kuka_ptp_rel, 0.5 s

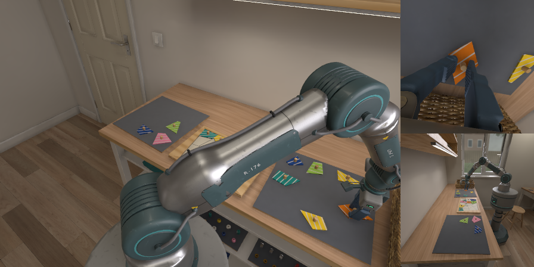R joints 51 56 83 12 35 35, 474 -499 865, 16 -2 -99, 98 -9 16, 22. Torso joints 243. Base. Camera -176 -191 1580, 72 30 -62, 38 -92 -1

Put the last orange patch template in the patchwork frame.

PTP_REL {A1 -0.02, A2 0.04, A3 -0.09, A4 -0.05, A5 0.12, A6 0.07}
GRIP(9.1)
